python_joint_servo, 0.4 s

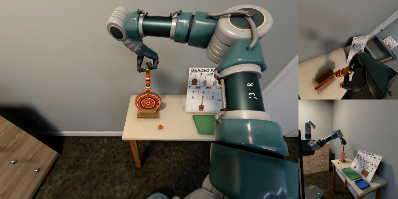R joints -52 146 65 86 92 -114 127, 557 -230 317, 1 0 -100, 4 -100 0, 17, tips 17 25 107, 17 69 108, 6 44 74, -10 40 66, -22 39 59. Torso joints 526. Base. Head -25 42. Camera 129 -38 554, 67 -31 -67, -42 -91 0
arm.servo_j([-0.906, 2.555, 1.129, 1.495, 1.600, -1.998, 2.210])
arm.gripper.move(0.017)
arm.move_thumb(0.017, 0.025, 0.107)
arm.move_index(0.017, 0.069, 0.108)
arm.move_middle(0.006, 0.044, 0.074)
arm.move_ring(-0.010, 0.040, 0.066)
arm.move_little(-0.022, 0.039, 0.059)
torso.move(0.526)
base.move(0.000, 0.000, 0.000)
head.move(-0.437, 0.732)

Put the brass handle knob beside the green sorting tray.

arm.servo_j([-0.906, 2.552, 1.129, 1.497, 1.598, -1.996, 2.206])
arm.gripper.move(0.000)
arm.move_thumb(0.017, 0.032, 0.105)
arm.move_index(0.018, 0.060, 0.105)
arm.move_middle(0.007, 0.044, 0.071)
arm.move_ring(-0.010, 0.040, 0.063)
arm.move_little(-0.021, 0.039, 0.057)
head.move(-0.435, 0.733)
